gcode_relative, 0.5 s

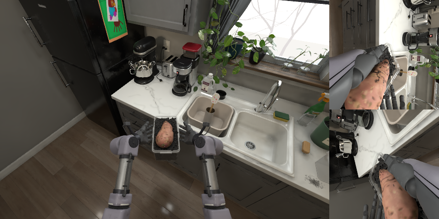R 699 -45 1176, 35 94 3, 61 -21 -77, 30, tips 56 104 74, 30 143 97, 5 153 102, -20 145 97, -44 122 85. L 699 30 1177, 36 -93 2, -61 -21 77, 30, tips 56 -104 75, 30 -143 97, 5 -154 100, -20 -146 95, -45 -123 84. Base. Head 0 46. Camera 240 0 1793, 69 0 -72, 0 -100 0

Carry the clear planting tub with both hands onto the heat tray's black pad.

T1 G91 G1 X0.0 Y0.0 Z0.0 A0.0 B0.0 C0.0 S28.7
T2 G91 G1 X0.0 Y0.0 Z0.0 A0.0 B0.0 C0.0 S28.3
T2 M100 (middle) 0.0 0.3 1.2
M100 (base) -9.6 -1.0 -3.5
